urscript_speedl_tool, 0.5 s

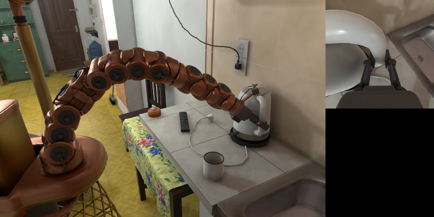R 378 471 784, 81 57 -11, -7 -10 -99, 22. Camera 1489, -3 43 90, 100 6 0

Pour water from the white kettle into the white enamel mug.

speedl(in_tool([0.043, 0.003, -0.034, 0.00, 0.00, 0.00]), a=5)
rq_move(255)
